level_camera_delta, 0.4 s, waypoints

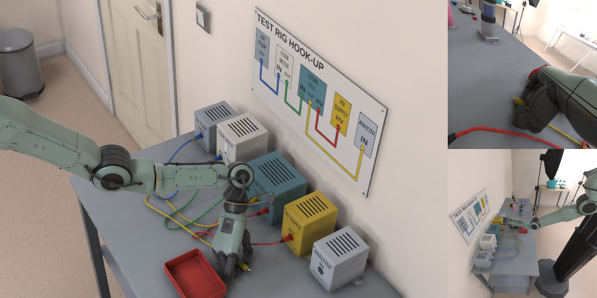R 57 1363 1028, 23 97 -13, -49 0 -87, 13, tips 22 33 129, 23 79 131, 8 52 89, -14 48 80. Base. Camera 1366, 0 67 74, 100 -1 0

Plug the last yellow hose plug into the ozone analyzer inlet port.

R500508500500499500493t500504500i501494500m499500500r500500501 B500500500
